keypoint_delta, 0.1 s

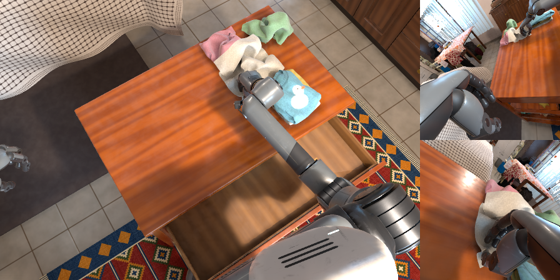R 112 1059 581, 0 100 3, -27 -3 96, 17, tips 18 35 121, 25 66 123, 6 69 124, -14 67 121. L -457 767 210, -1 100 1, -37 1 -93, 29, tips 16 -24 123, 26 -69 124, 6 -70 125, -15 -70 121. Base. Camera 1834, -1 93 36, 100 1 0

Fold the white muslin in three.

R500506500503500493500501504t499494502i500501501m500499501r500496500 L500500501498501496502501504t500500500i500501500m500500500r500501500
